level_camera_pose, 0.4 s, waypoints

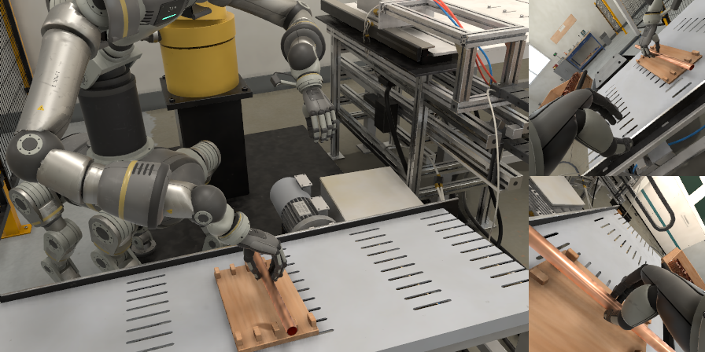R -39 664 759, 3 99 -13, 96 1 28, 14, tips 12 25 104, 17 51 105, 4 52 105, -11 52 102, -23 47 92. L 90 540 1107, 3 99 -13, -26 13 96, 30, tips 13 -18 105, 17 -61 105, 3 -61 105, -10 -61 102, -23 -63 91. Camera 749, -3 50 86, 100 6 0
R490666440503599487596501528014t500500500i500500500m500500500r500500500l500500500 L523635527503599487474513596030t500500500i500500500m500500500r500500500l500500500

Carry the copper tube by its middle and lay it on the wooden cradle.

R490668439503599487596501528000t500516495i500489496m500497499r500498500l500501500 Li500499500
